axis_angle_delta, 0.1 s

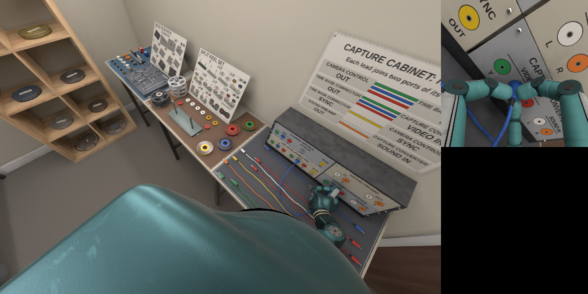R 594 -162 917, 98 -7 -17, 2 -87 50, 8, tips 0 -12 134, 10 6 134, -11 6 134. Base. Camera 77 48 1614, 40 37 -84, 68 -73 0

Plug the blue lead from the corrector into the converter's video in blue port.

position: 0.1 0.1 -0.1; rotation: 0.05 0.97 0.23 0.4; gripper: 0.0; thumb: 0.0 -0.1 0.0; index: -0.1 0.0 0.0; middle: 0.1 0.0 0.0
base: 0.0 0.0 0.0
